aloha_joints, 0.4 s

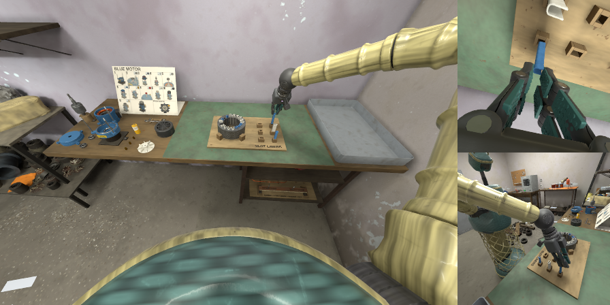R joints 129 38 32 95 -81 -44 55, 890 -328 137, 42 -5 -91, 12 99 0, 13. Torso joints 622. Base. Camera 130 -6 619, 67 -5 -74, -7 -100 0
[2.259, 0.656, 0.564, 1.660, -1.420, -0.760, 0.955, 0.12, 0.622, 0.000, 0.000, 0.000]

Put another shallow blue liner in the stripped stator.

[2.218, 0.718, 0.768, 1.621, -1.238, -0.828, 0.334, 0.08, 0.621, 0.000, 0.000, 0.000]
